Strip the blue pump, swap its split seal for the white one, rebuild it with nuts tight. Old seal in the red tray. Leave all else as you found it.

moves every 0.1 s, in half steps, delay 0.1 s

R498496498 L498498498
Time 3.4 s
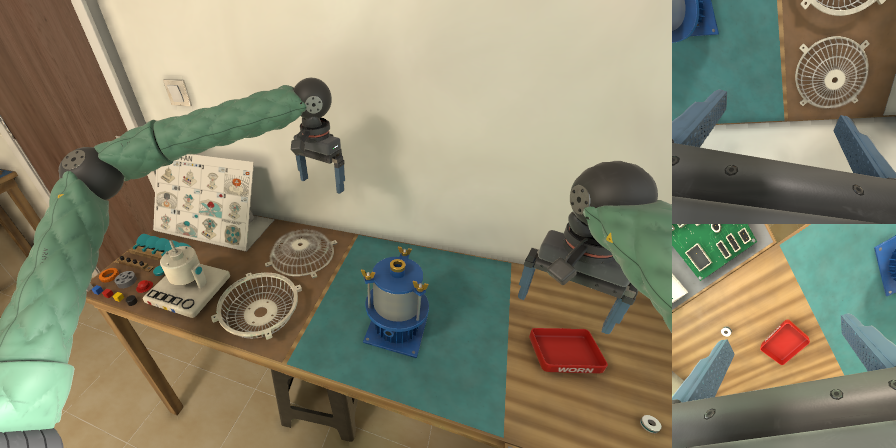C536 R581624349500600500422500562110e580589224 L481619454500600500422500562110e359584423

L498496498
L498492498
R496498501e503498516 L496488499e515498503
Re505494515 L496486499e515492503
Re505492513 L498482500e515490505
Re505492513 L498478500e517488505
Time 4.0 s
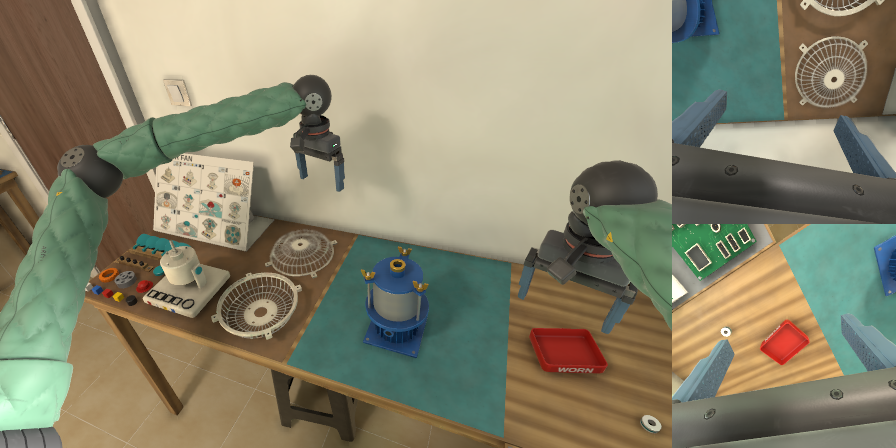C536 R581624349500600500422500562110e580587223 L481617454500600500422500562110e359582423

Re505490513 L498476498e515484503
Re507486513 L498472498e515480503
R498498498e507484513 L496466499e515476503
Re507482513 L496464499e515474503
Re507482513 L498464498e517472503
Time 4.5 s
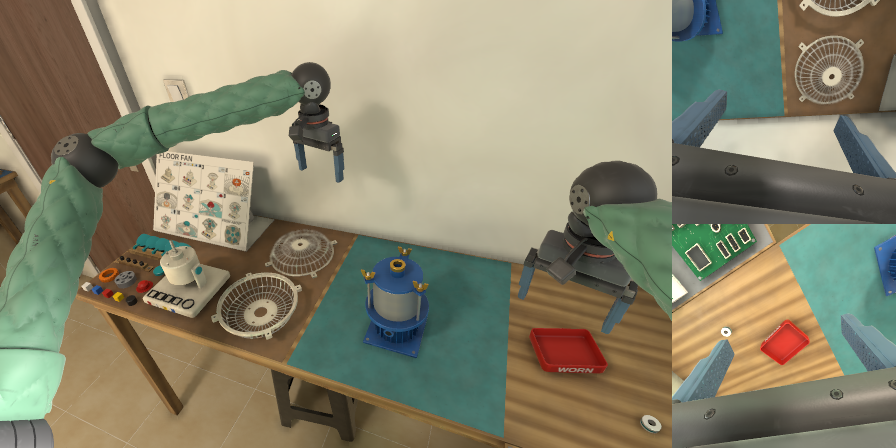C536 R581625349500600500422500562110e582582223 L481609454500600500422500562110e359574423

Re507480513 L498460498e517470503
Re507480513 L498458498e517470503
Re507480515 L498456500e517468503
Re509480515 L498456500e517466503
Re507478515 L496454499e517466503
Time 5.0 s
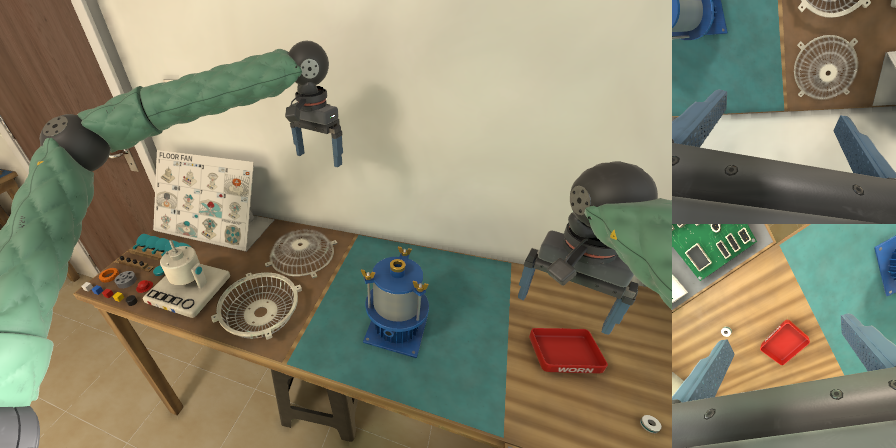C536 R581625349500600500422500562110e583576222 L481598454500600500422500562110e359563423

Re507478515 L496454499e517468503
Re507478515 L498452498e519466503
Re507478515 L498458498e519468504
Re507478517 L498458498e517466503
Re507478517 L496458499e517466503
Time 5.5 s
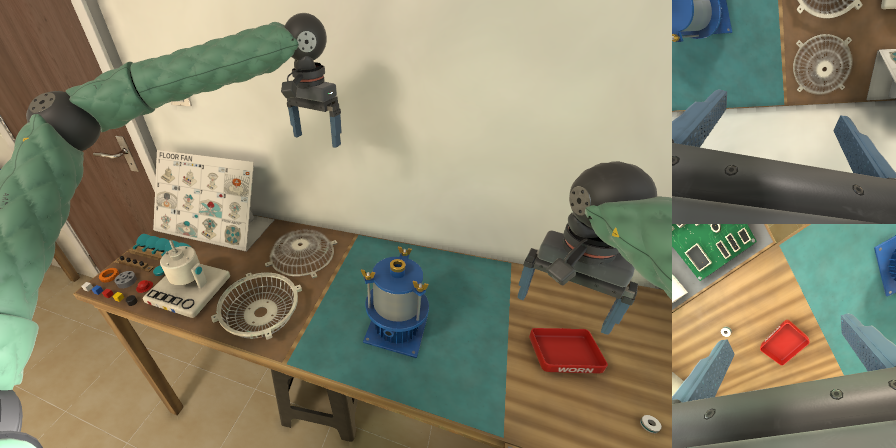C536 R581625349500600500422500562110e585569222 L481586454500600500422500562110e359552423

Re505478517 L496456499e517466503
Re505478517 L496460499e519470504
Re505478517 L498458500e519468504
Re506476519 L498460500e519466504
Re506476519 L498462498e517468505
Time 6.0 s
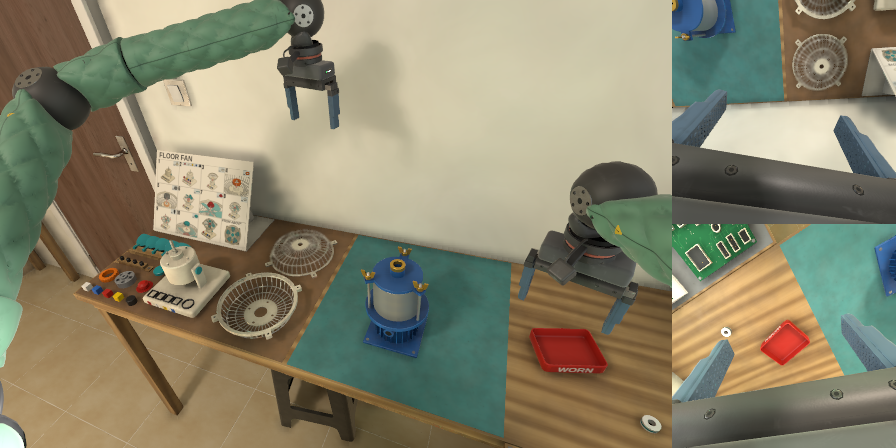C536 R581625349500600500422500562110e586562222 L481575454500600500422500562110e359541423

Re506476519 L496464499e515468505
Re506478519 L496468499e515470505
R498496498e504482520 L496470499e517476505
Re504486520 L496474499e519484503
Re502490520 L496478499e519488503
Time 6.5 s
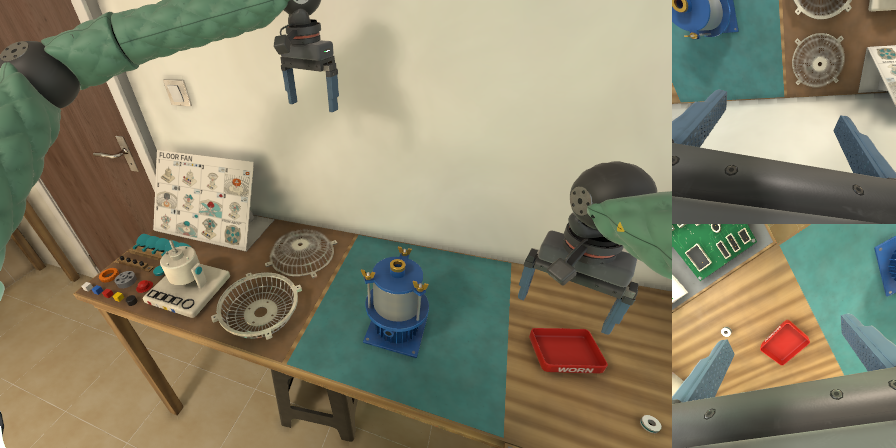C536 R581625349500600500422500562110e587555223 L481567454500600500422500562110e359532423

Re504492520 L498478498e519488503
R496494499 L498484498e519496504
L496488499e519498503
hold
hold
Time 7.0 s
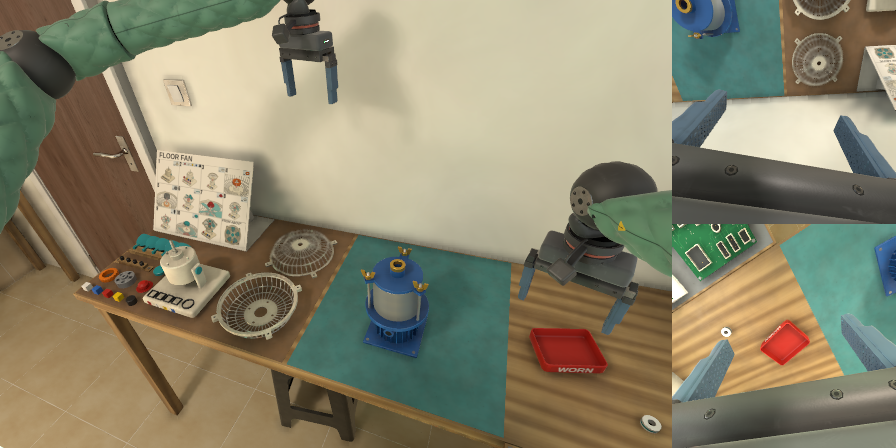C536 R581625349500600500422500562110e587554223 L481563454500600500422500562110e359529423

hold
L498496498
L497496494 B502500501
L496496491 B504501501
L498498488 B505502501
L499500486500502500500 B506502502
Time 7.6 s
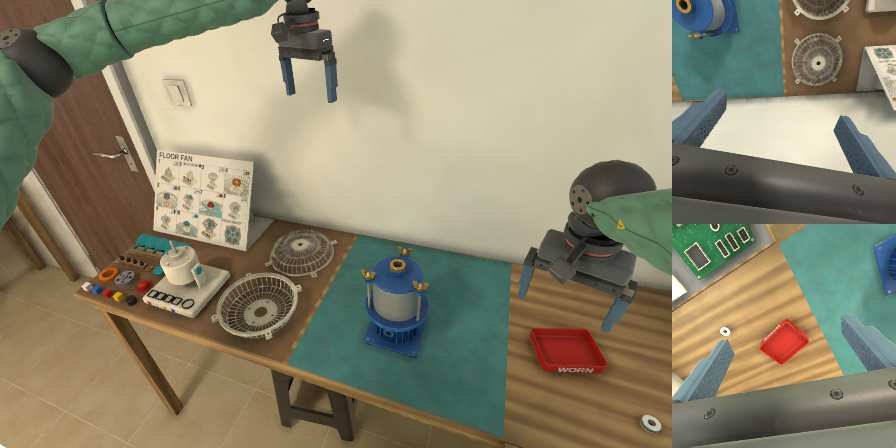C536 R582624350500600500421500562110e588554225 L481563453500600500422500562110e359529424

L497498482 B508502503
L496496476 B510502504
L497496474 B511503504
L499496472500502500500 B512503504
L498496470 B513503504
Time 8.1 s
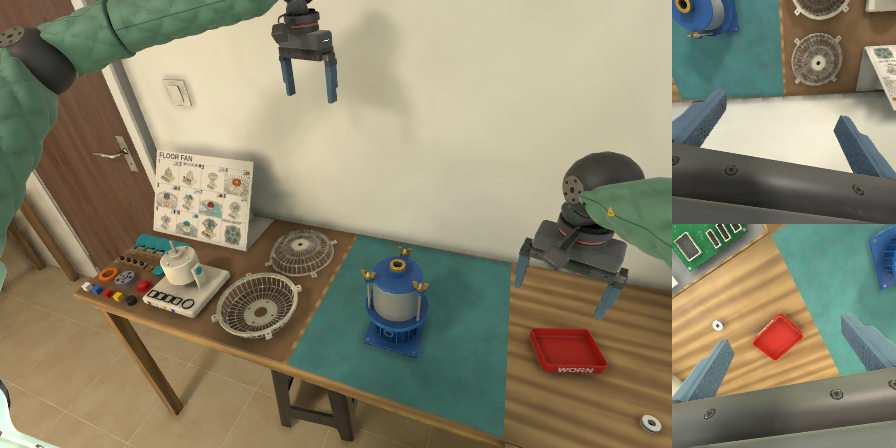C536 R582625358500600500421500561110e590554232 L481563454500600500422499562110e358528429

L498498466500502500500 B514504505
L499496464500504498500 B515504506
L498498468e512496500 B515504505
L497496464 B516504505
L499496462500502500500 B515504506
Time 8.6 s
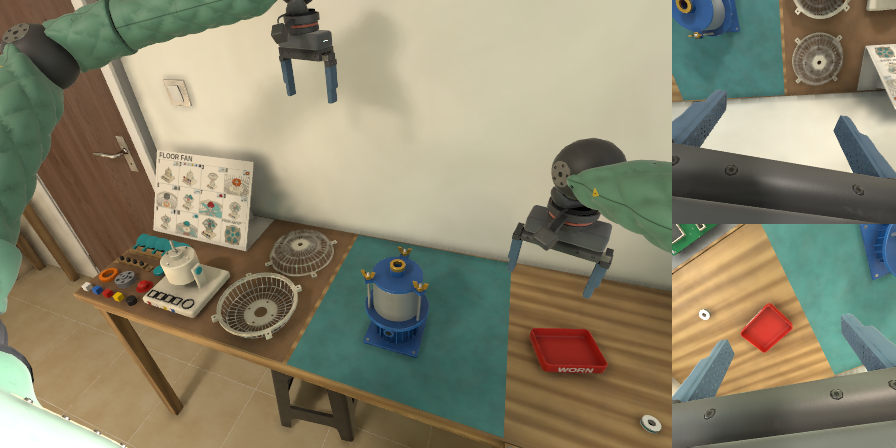C536 R584624369500600500419500559110e594553244 L481563454500600500422500562110e356527435

L499496464 B515504506
L499496464500502500500 B515504505
L500498465498504500500 B515504505
L498498468 B515503505
L497498472 B513503505
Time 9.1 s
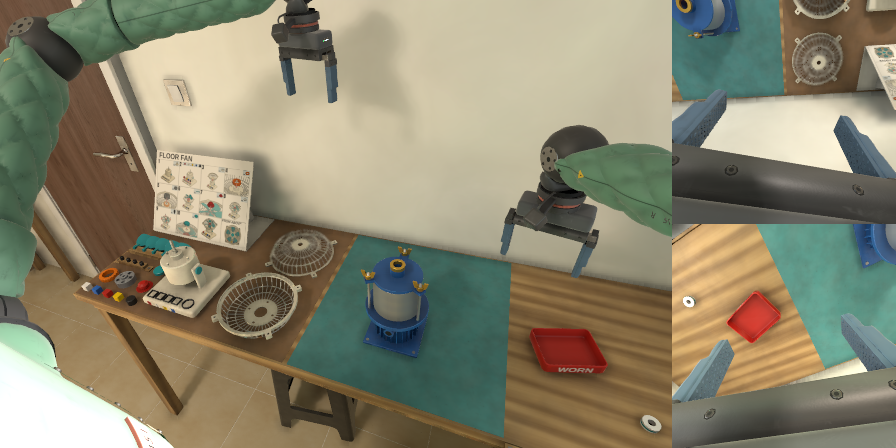C536 R584624380500600500418500558110e598553256 L481563454500600500422500563110e356526441

L499496472500502500500 B512503505
R496494499 L497496472 B511503504
L497496476e514498499 B509502503
L496496480e514498499 B508502502
L497496482 B507502502
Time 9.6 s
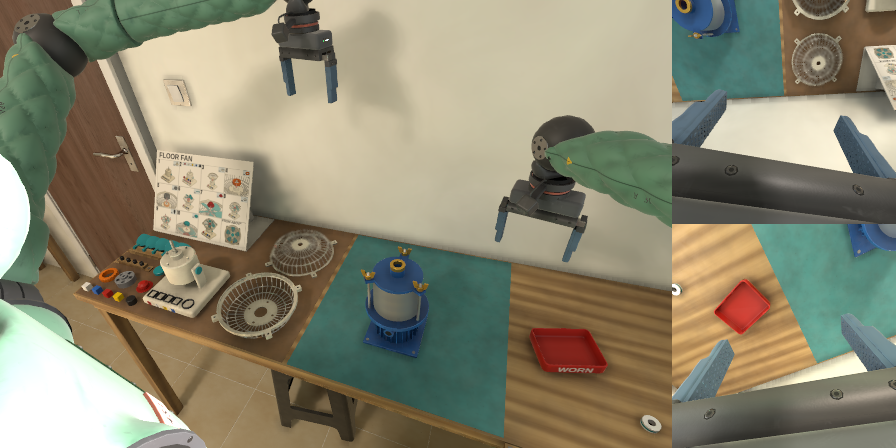C536 R585624389500600500417500556110e600554264 L481563454500600500422500562110e355524445

L498498490500502500500 B505501502
L497498494 B503501501
hold
L495496497
hold
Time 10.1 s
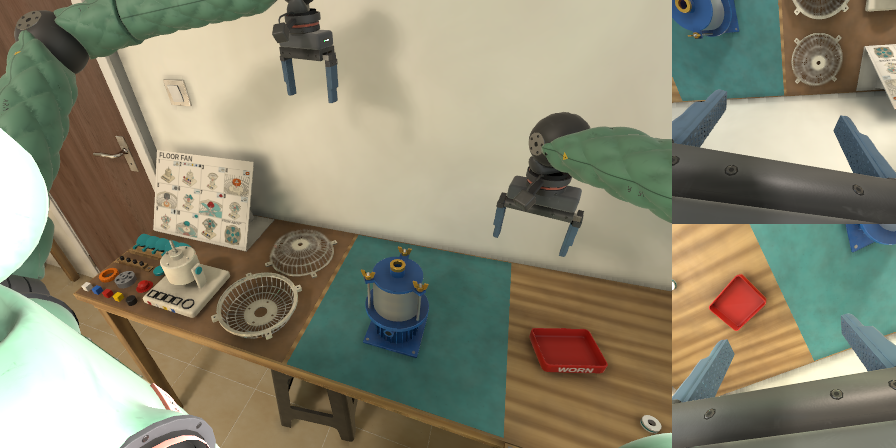C536 R585624392500600500417500556110e600554266 L481563454499600500422500562110e355524446

hold
hold
R486500501500498500460 L487498498
R471500499500498500460 L472498493
R449502498500496500460 L451496487
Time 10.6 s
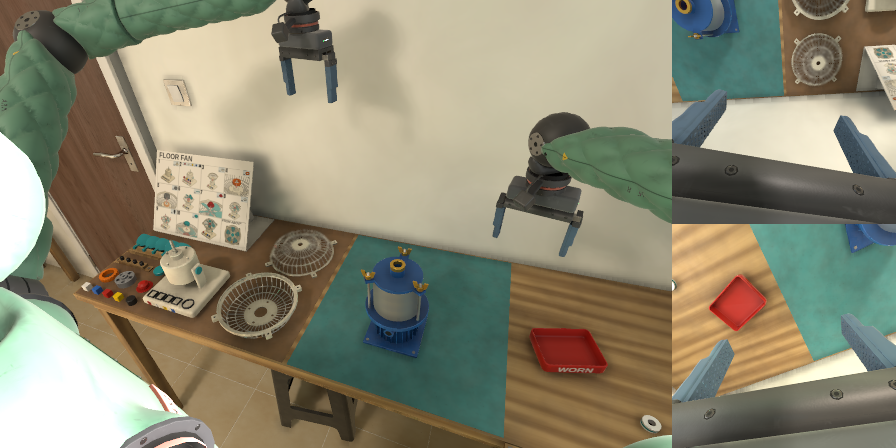C536 R584625392500600500417500555097e600554267 L480563453499600500422500562110e353525446

R426504496500492500460 L433496482
R408508497500490500460e497494535 L416496477e438516496
R398510497500488500460e494490542 L404498476e425518492
R393510496500488500471e494494546 L399498474e421524491
R396512497500488500500e493496550 L401498474e422528488
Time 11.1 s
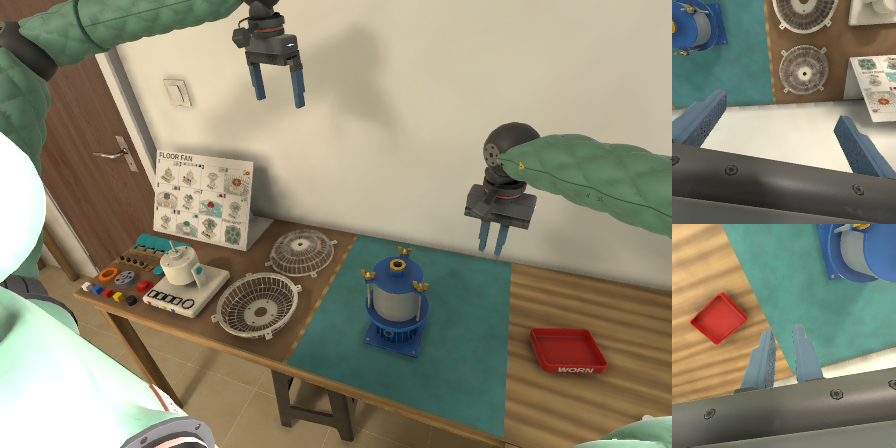C536 R561627391500600500412500548000e599551273 L459563448500600500422500562110e331529443

R402514496500488500500e492494554 L401498474e422532486
R406512496500490500500e490494555 L401498472e421534482
R420508497500492502500e491496549 L401498472e421536480
R438504497500494502500 L403496472e425540480
R460502495500496500500 L409496472e431540479
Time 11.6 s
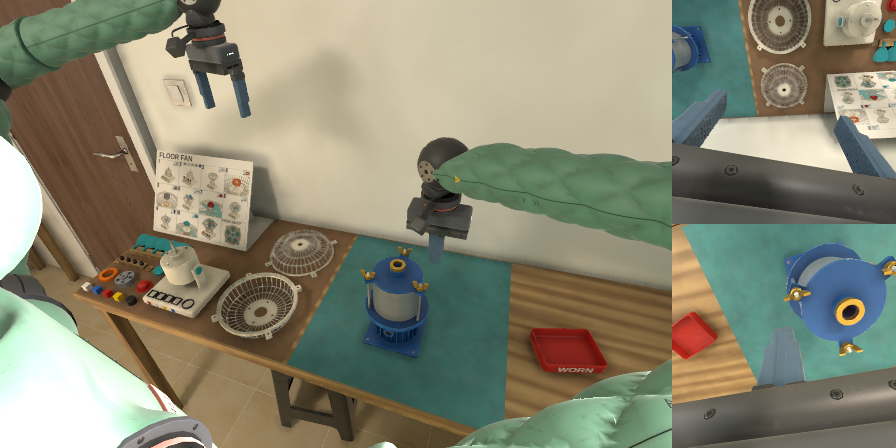C536 R536631391500600500408500540000e597548283 L431563441500600500422500562110e306539436

R477502496500496500500 L416496473e437540479
R491498498 L433496478e452532483
L450496483500500500500
L467498488
L480498492
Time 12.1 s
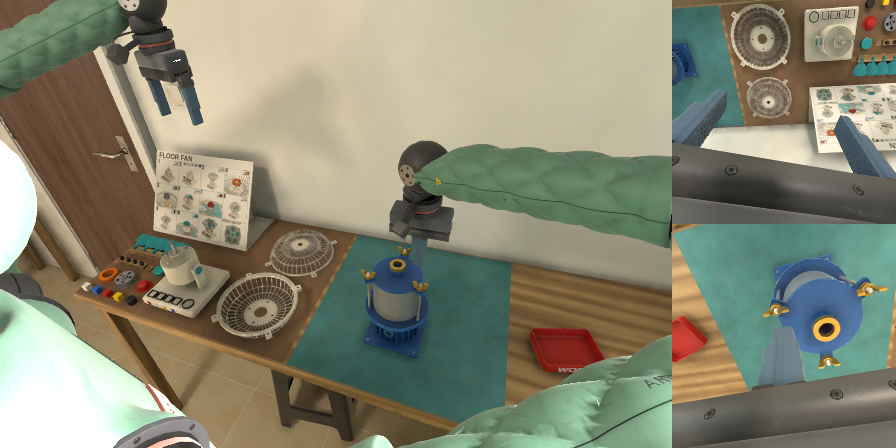C536 R532632390500600500407500538000e596548285 L412563436501600500422500563110e292547431

L491496494
hold
hold
R499498496
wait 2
R501496494 L501494494
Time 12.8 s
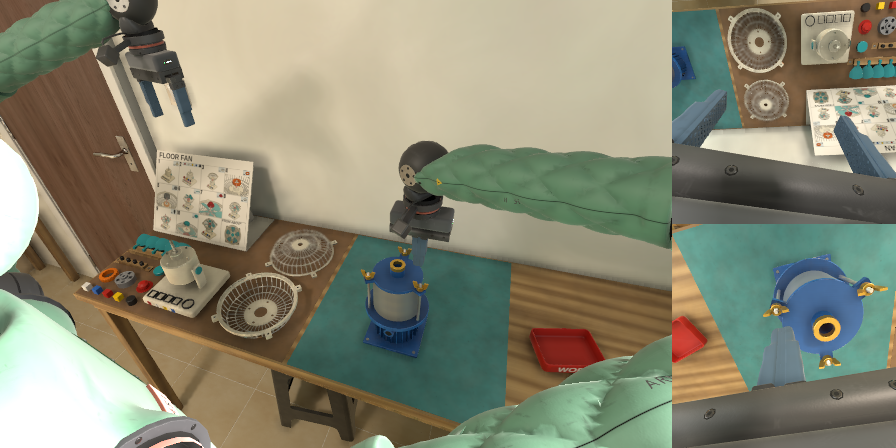C536 R532632390500600500407500538000e596548285 L410563436500600500422500562110e290548430

hold
hold
hold
R502504500
R507512505
R514524510
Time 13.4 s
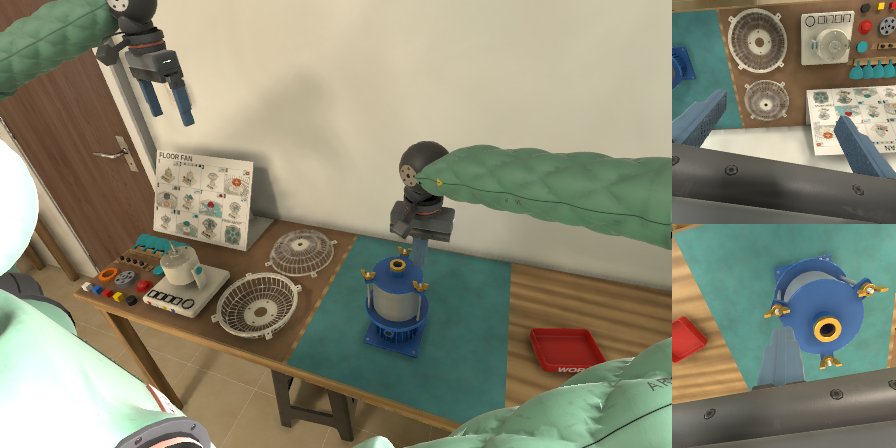C536 R532632390500600500407500538000e597549286 L410563435500600500422500562110e291548430

R517536513 L501496496
R512540508
R507538503
R504532499
R497524496e499510516
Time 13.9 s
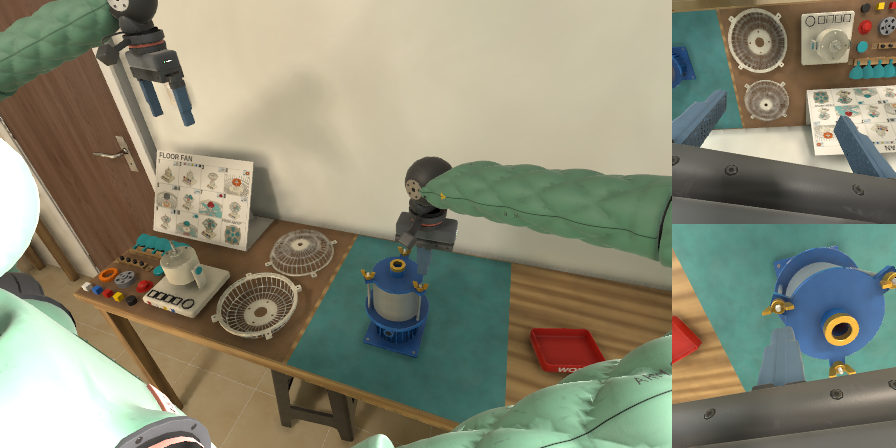C536 R535643393500600500407500538000e598555289 L410563435500600500422500562110e291548430

R479512496e495504525
R464502493e493500528
R462498481e497498515
R473496466e502502498
R489496455e506506480
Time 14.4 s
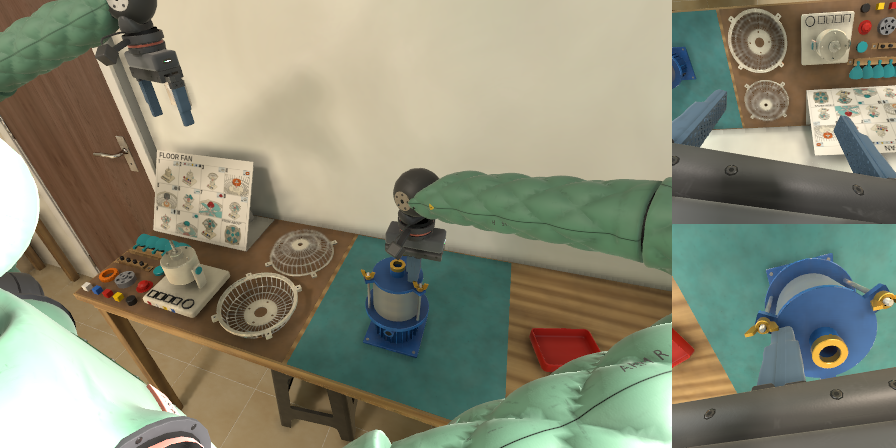C536 R528645391500600500407500538000e597554290 L410563435500600500422500562110e291548430

R505496452e510508468
R523498461e510510466
R538498474e510510466
R544498494e506510480
R543498512e502508500
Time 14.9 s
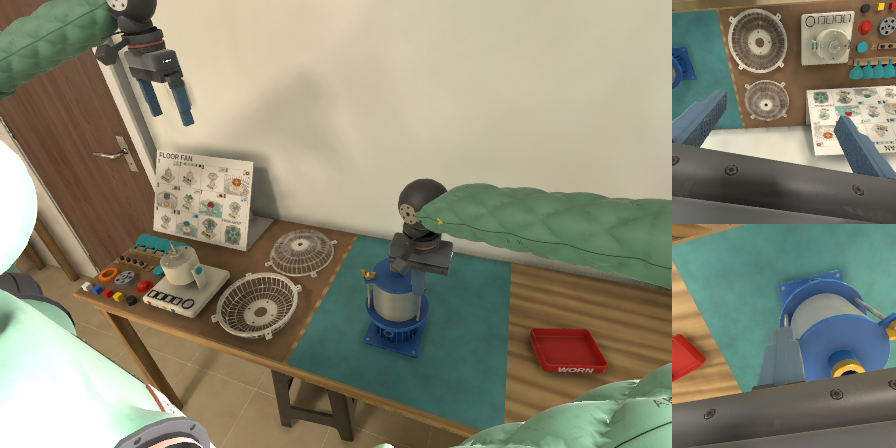C536 R533645382500600500407500537000e600555280 L410563435500600500422500562110e291548430

R530498529e498506521
R513498538e495504538
R496498542e491502551
R478496537e488498555
R465496519e489496547
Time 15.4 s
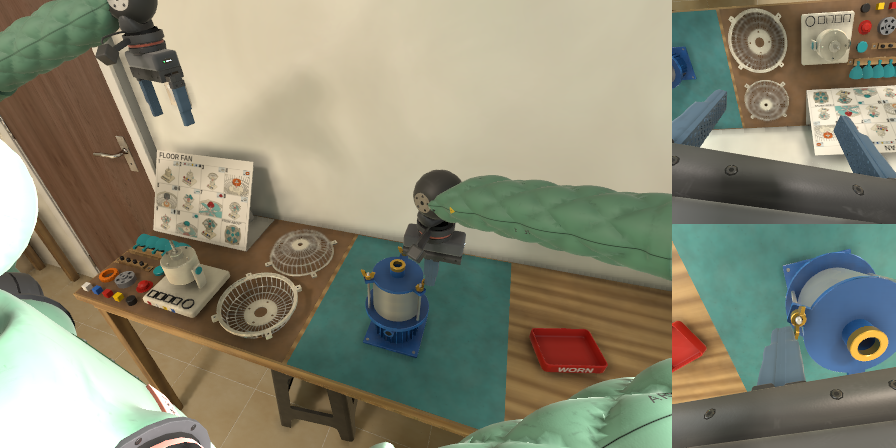C536 R537645391500600499407500538000e598555287 L410563435500600500422500562110e291548430

R456496504e491496536
R458496484e496500519
R467498468e500502502
R486498458e505502485
R501498453
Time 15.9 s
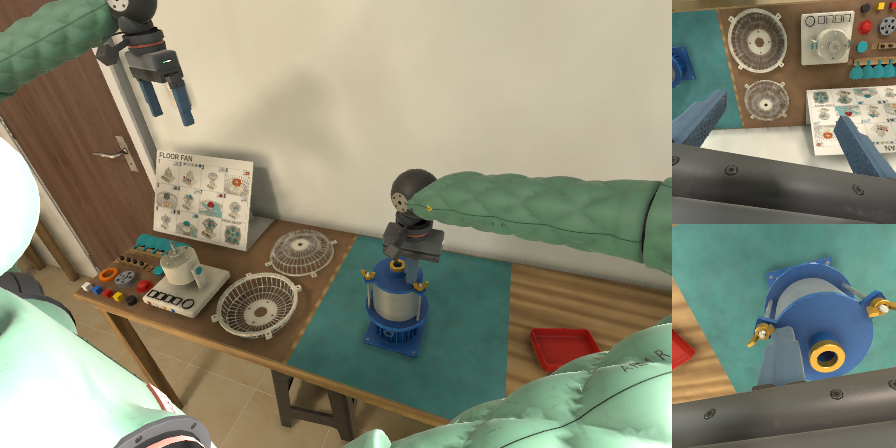C536 R527645389501600500407501537000e597553289 L410563435500600500422500562110e291548430

R521496459
R535498471
R543498490
R542498508
R533498524e497502517
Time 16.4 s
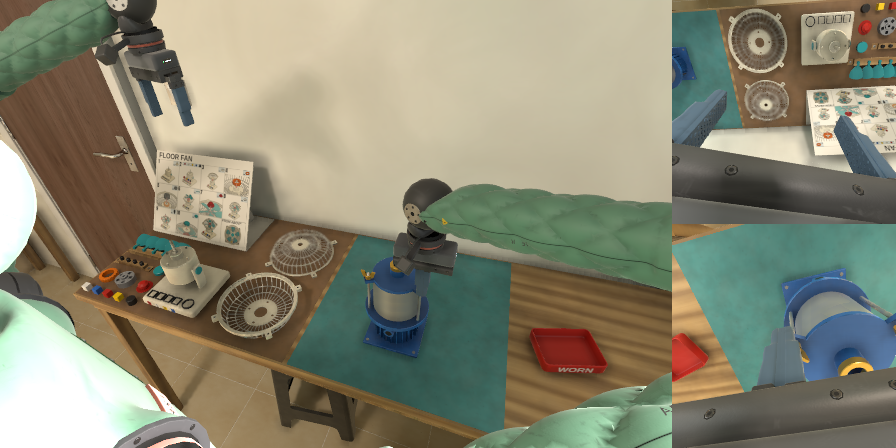C536 R535645383500600500407500537000e600556280 L410563435500600500422500562110e291548430

R519498537e494498534
R500496543e491500549
R482498536e488498553
R468496522e487494549
R457496508
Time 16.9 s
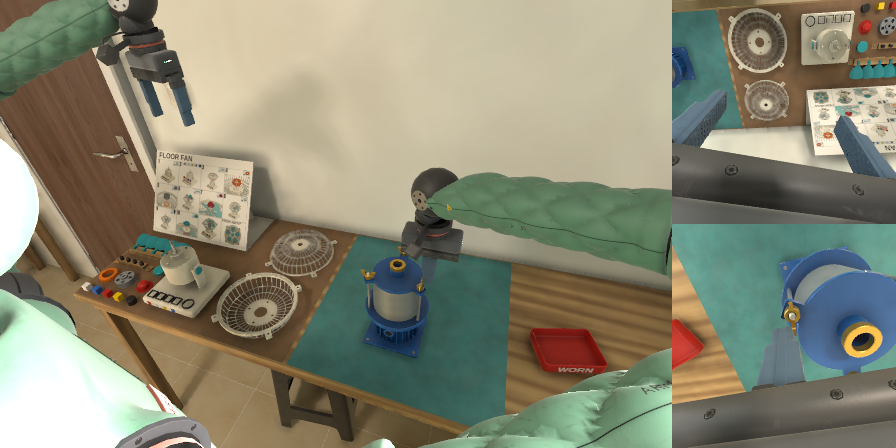C536 R536645392500600499407500538000e597554289 L410563435500600500422500563110e291548430

R455496490
R466498472
R482496459
R497498452
R516498456e510508466
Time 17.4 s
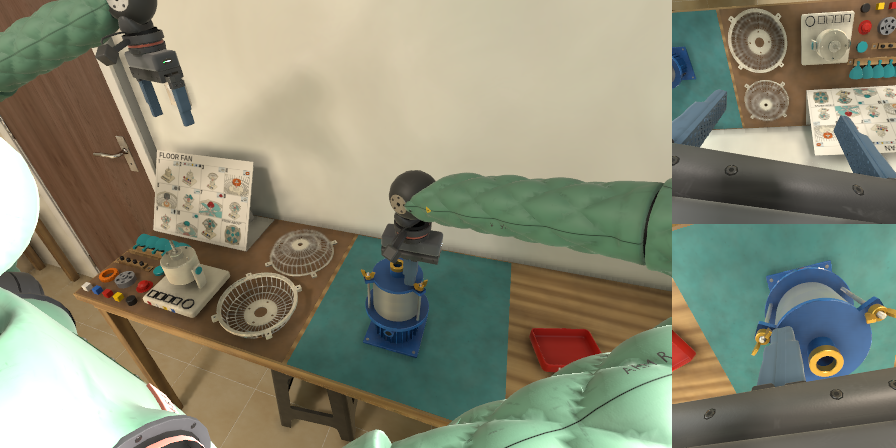C536 R527645387501600500407500538000e598554287 L410563435500600500422500562110e291548430

R531498468e508504466
R542498484
R543498502
R537498522
R525498534
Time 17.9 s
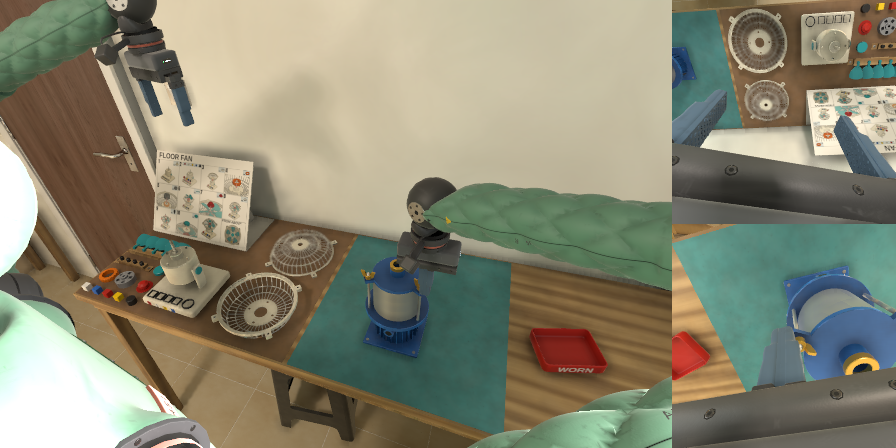C536 R536645384500600500407500537000e599556280 L410563435500600500422500562110e291548430

R506498542
R485498539e488496555
R469496528e487492551
R460496514e488494545
R458496494e493498528
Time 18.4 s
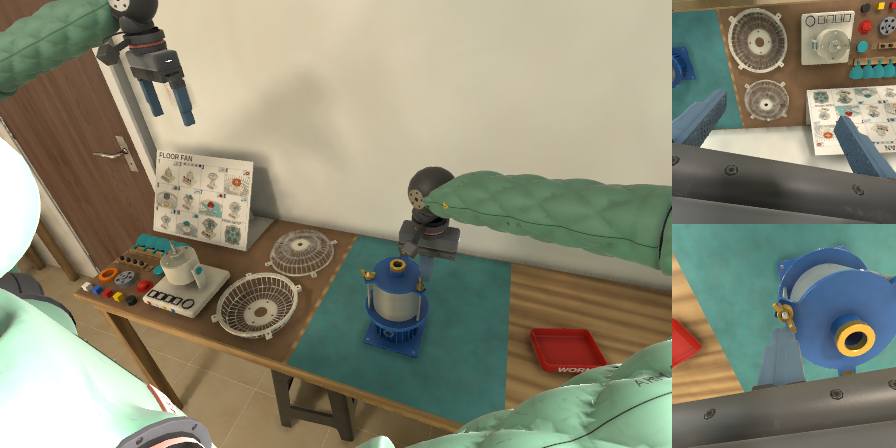C536 R534645393500600499407500538000e597554290 L410563435500600500422500563110e291548430

R461496475e498500511
R476496460e502502491
R491496455
R503498465
R508498478
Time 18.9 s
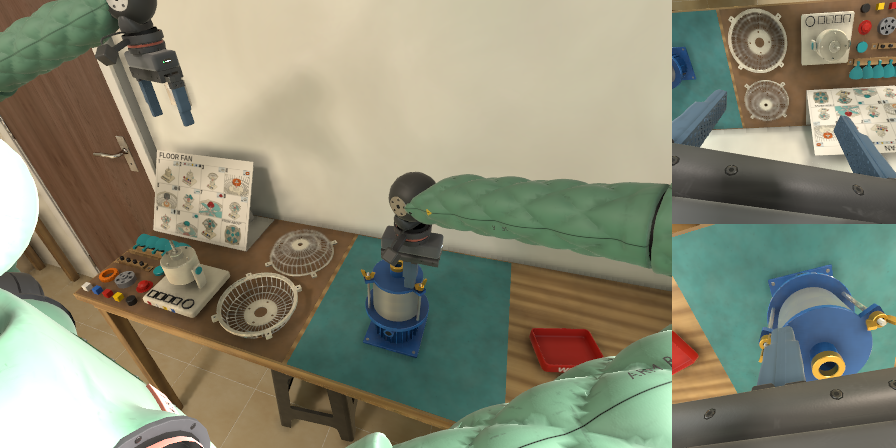C536 R527644386500600500407500538000e598553286 L410563435500600500422500562110e291548430

R506492489
R501484496
R504478501
R509476506500500500534
R518484511
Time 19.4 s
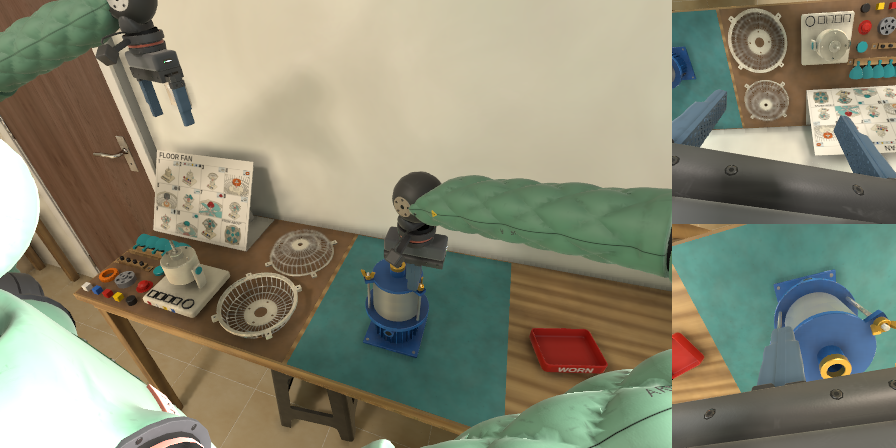C536 R529641385500600500407500538000e598552284 L410563435500600500422500562110e291548430

R523496514
R518504511e499506515
R509508504e498500513
R502512500
R500516498
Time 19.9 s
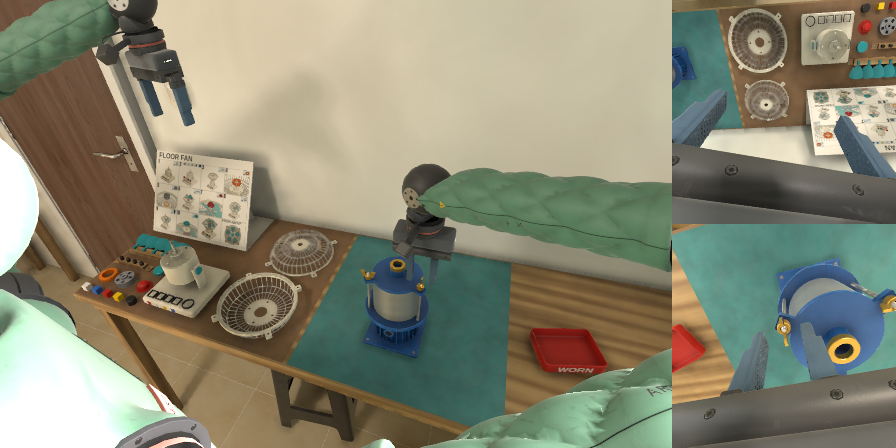C536 R533642388500600500407500538034e598553285 L410563435500600500422500562110e291548430

R499520496
R501522496
R502514498
R502506498
hold
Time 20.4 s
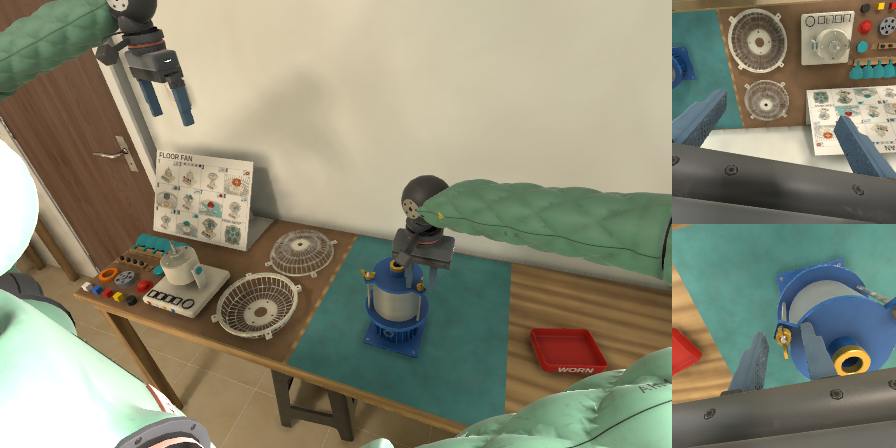C536 R533647388500600500407500538034e598555286 L410563435500600500422500562110e291548430

hold
R499498496500500500472
hold
hold
hold
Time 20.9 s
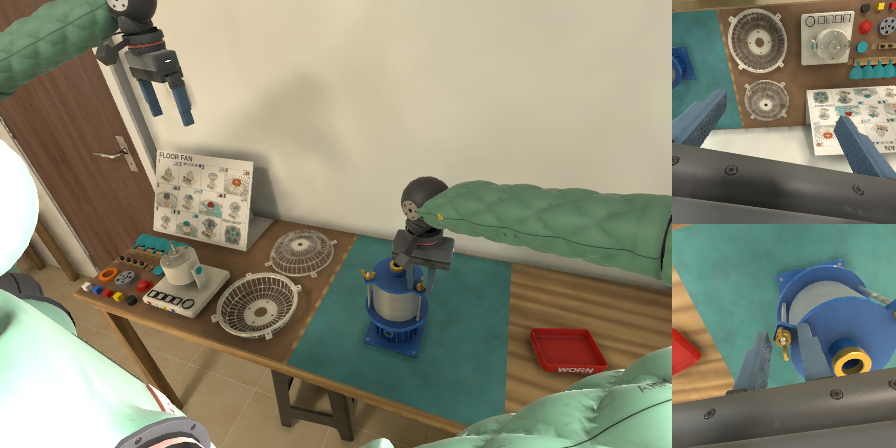C536 R533647388500600500407500538014e598555286 L410563435500600500422500562110e291548430

hold
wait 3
R502486498
R502474498
R501462496
R503456493
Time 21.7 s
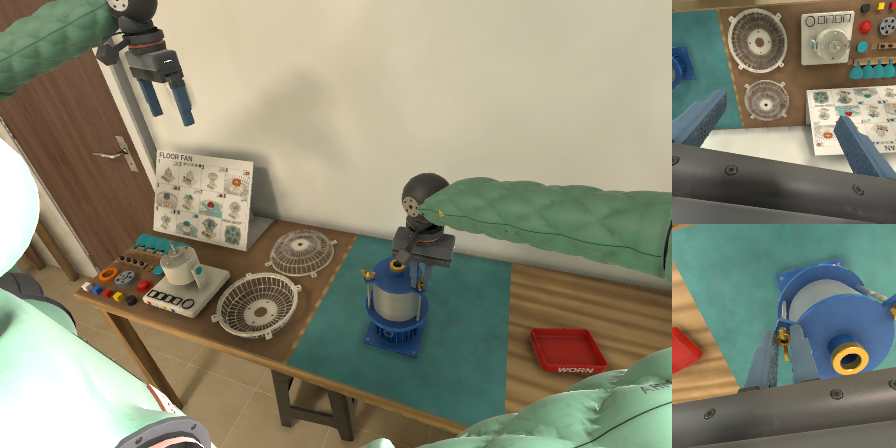C536 R533644388500600500407500538014e598554285 L410563435500600500422500562110e291548430

R510468480e502490479
R519490462e507500464
R532510443e514520444
R539530429e516534434
R538556434e515540442
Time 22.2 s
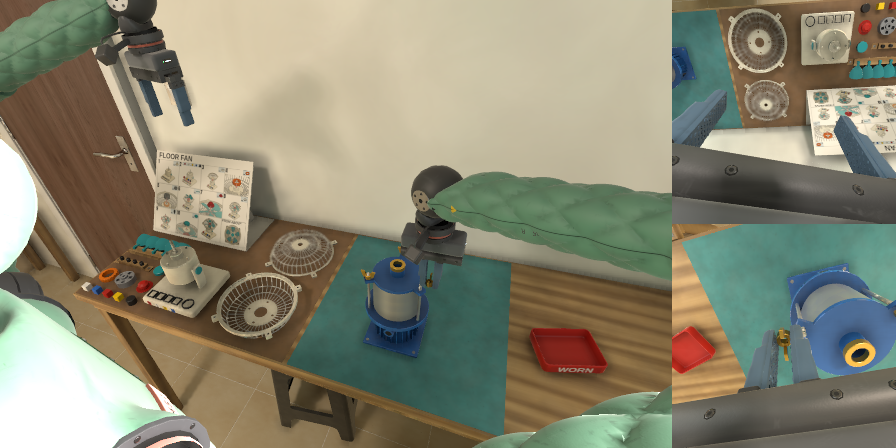C536 R538641378500600500407500538014e601556270 L410563435500600500422500562110e291548430

R532578445e513544461
R525590459e512548477
R518594466e512550486
R516594466e510546488
R518596464e507546493
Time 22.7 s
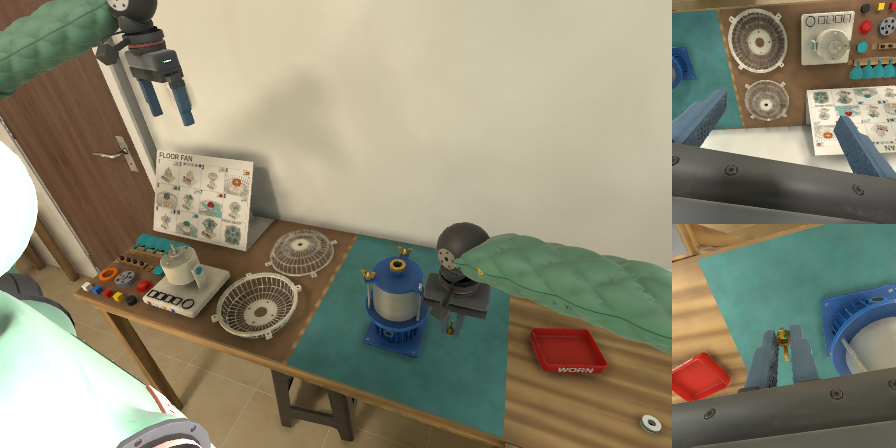C536 R546664366500600499407500537014e604569261 L410563435500600500422500562110e291548430

R516592468e506542499
R515594473
R510584480e507562497
R508574486e505562503
R503556493
